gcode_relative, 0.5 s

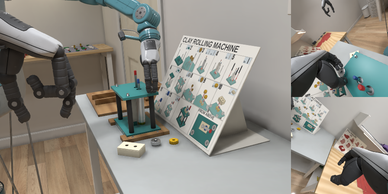R 448 -302 263, 0 0 -100, 97 26 0, 24, tips 15 19 125, 15 74 125, 6 43 74. L 494 219 151, 0 1 -100, -30 95 1, 34, tips 14 -23 124, 24 -72 125, 6 -72 125. Base. Camera 668 -664 393, -20 93 -29, 98 19 -8

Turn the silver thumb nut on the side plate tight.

T1 G91 G1 X0.0 Y0.0 Z0.0 A0.0 B0.0 C0.0 S24.8
T2 G91 G1 X-0.7 Y-0.1 Z-0.1 A0.0 B-0.1 C27.2 S34.2
T2 M100 (index) 0.0 1.2 1.1
